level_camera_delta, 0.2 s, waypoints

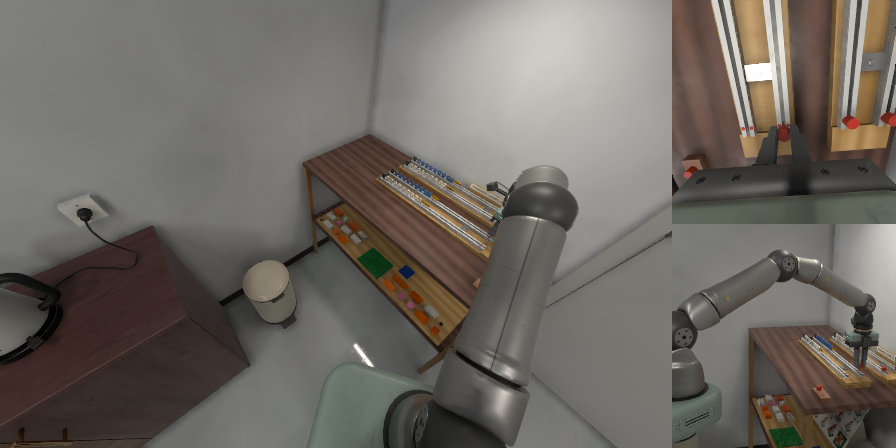R 562 657 539, 0 100 0, 79 0 62, 16. Base. Camera 1544, 0 75 66, 100 0 0

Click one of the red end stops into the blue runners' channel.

R500506500501501501484 B500500500
